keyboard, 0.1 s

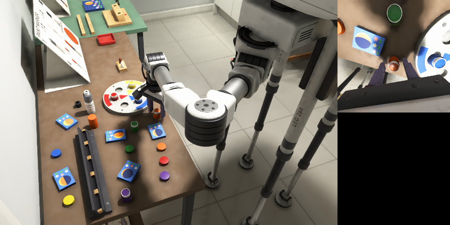R -42 747 772, 0 100 0, -82 0 58, 47. Base. Camera 1534, 0 70 72, 100 -1 0

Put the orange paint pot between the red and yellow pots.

> x27
